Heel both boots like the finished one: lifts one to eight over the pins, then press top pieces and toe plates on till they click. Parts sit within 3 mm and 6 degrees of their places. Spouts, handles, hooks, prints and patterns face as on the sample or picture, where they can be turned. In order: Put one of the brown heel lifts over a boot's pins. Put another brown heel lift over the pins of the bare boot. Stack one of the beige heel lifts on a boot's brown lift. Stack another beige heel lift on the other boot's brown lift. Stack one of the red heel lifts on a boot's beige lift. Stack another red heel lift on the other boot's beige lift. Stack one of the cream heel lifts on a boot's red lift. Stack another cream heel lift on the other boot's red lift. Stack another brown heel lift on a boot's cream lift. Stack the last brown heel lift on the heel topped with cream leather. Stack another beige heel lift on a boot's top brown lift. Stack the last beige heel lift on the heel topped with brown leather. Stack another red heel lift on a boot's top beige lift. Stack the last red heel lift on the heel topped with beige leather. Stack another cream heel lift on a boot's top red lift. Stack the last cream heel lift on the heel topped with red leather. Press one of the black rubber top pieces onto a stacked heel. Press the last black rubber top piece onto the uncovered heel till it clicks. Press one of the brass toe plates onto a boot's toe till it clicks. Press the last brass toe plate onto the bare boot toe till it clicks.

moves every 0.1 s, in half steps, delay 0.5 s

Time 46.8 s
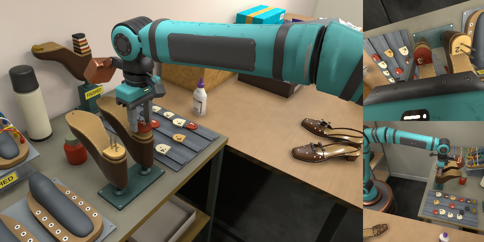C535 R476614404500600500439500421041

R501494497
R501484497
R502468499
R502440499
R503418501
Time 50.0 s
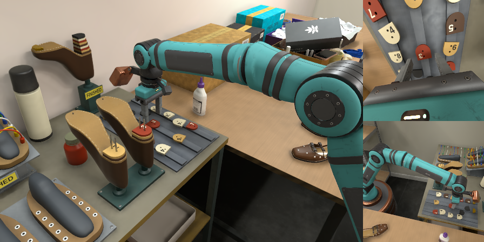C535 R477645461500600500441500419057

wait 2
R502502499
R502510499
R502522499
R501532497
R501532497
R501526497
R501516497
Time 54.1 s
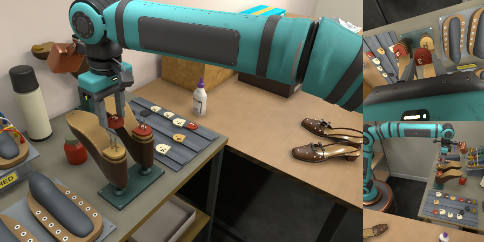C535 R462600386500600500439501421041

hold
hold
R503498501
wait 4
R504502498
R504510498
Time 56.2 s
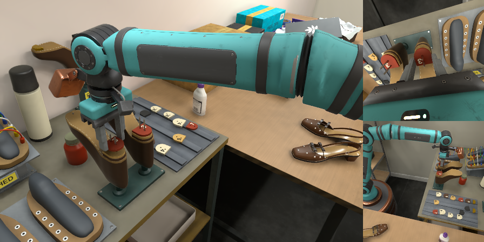C535 R461614384500600500439500421041

hold
R502498499500500500513
R502494499
R502484499
R501468497
R501440497
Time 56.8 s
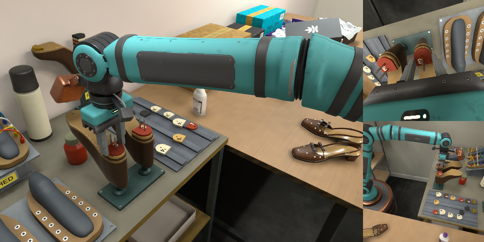C535 R461616384500600500439500421041

R503414501500502500500
R509392511500512500500
R520386526500526500500
R531402545500548500500
R543430562500568500503
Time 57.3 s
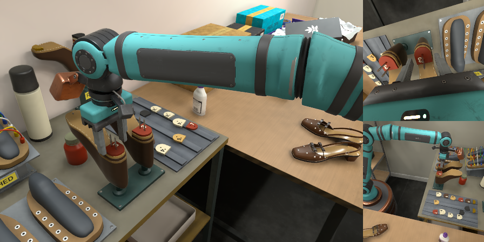C535 R461614384500600500439500421054

R547462571500584500500
R548486575500592500500
R547504571502596499500
R546516569502598499500
R545526567502598499500
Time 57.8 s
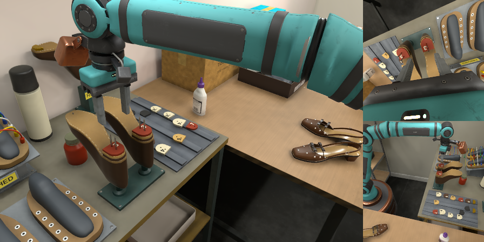C535 R464594389500600500427500432054

R544532566500598500500
R543538562500598500500
R541544558500600500500
R540550555502600499500
R536554552501600497500
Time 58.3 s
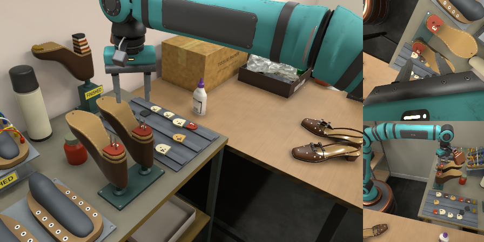C535 R473593403500600500400500490057

R534560546499598498500
R532564543500598500500
R530568537500598500500
R528570534502600499500
R523572527500600500500
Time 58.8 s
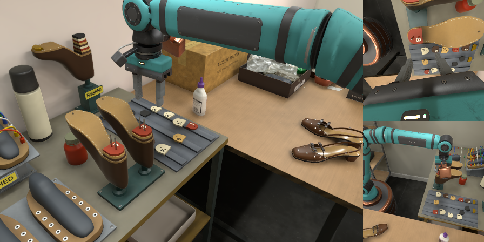C535 R481602416499600500418500557057

R519578522500600500500
R518586516500598500500
R514594511500594500500
R510602502499580498500
R504600494500562500500
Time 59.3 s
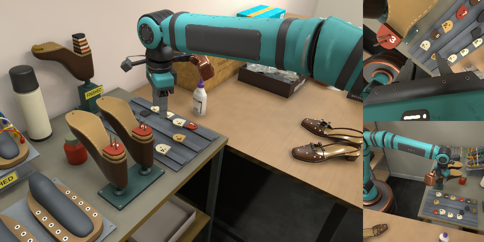C535 R488617425500600500480500598057

R501584488500540500500
R499560487500522500500
R500532491
hold
hold
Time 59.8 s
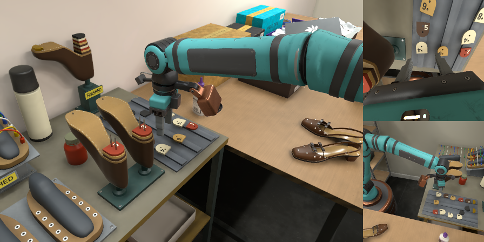C535 R490636427500600500540500592057

hold
hold
hold
hold
R500496496
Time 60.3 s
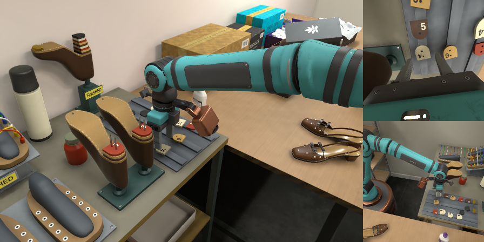C535 R490645426500600500549500587057

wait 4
R501504497
R501512497
R501524497
R499532498
R499532498
R501526497
R501516497
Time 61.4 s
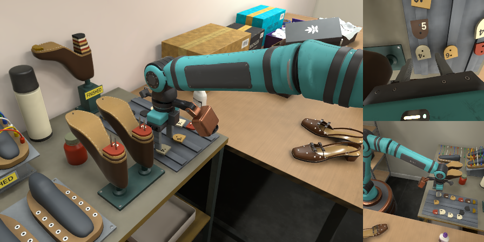C535 R490645426500600500549500587057

R502508499500500500474
hold
R502500499
hold
R501498497
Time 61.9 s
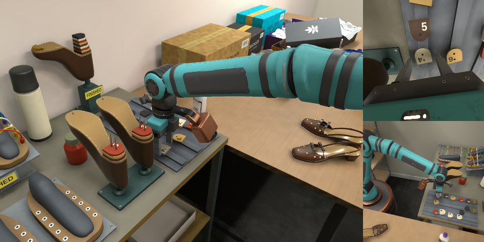C535 R490651426500600500549500587057

R501488497
R502474499500498500500
R504444505500488500500
R505420511500472500500
R505406511500448500500
R502406510502428499500
R502414505503412501500
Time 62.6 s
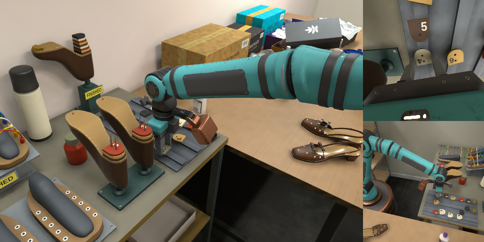C535 R490652426500600500549500587040

R501422502503406501500
R498428496500402500500
R497432493500402500500
R493432490500402500500
R494432485500402500500
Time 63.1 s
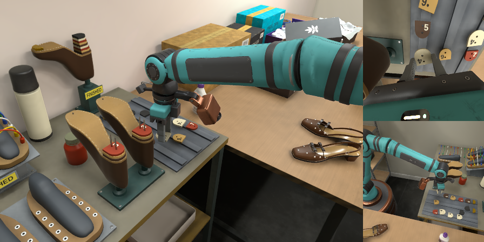C535 R490636428500600500521500598040

R490432483501400502500
R488434479500400500500
R488436477501400502500
R488438473500402500500
R486440469500402500500
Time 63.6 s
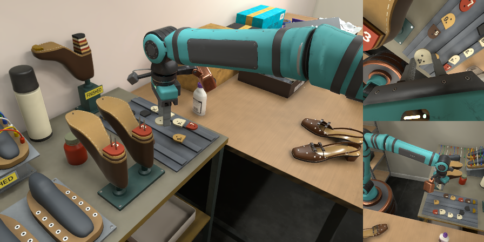C535 R490622427500600500455500589040

R483442466500402500500
R481444462501402502500
R480448459501402502500
R478452455501400502500
R476458451500402500500
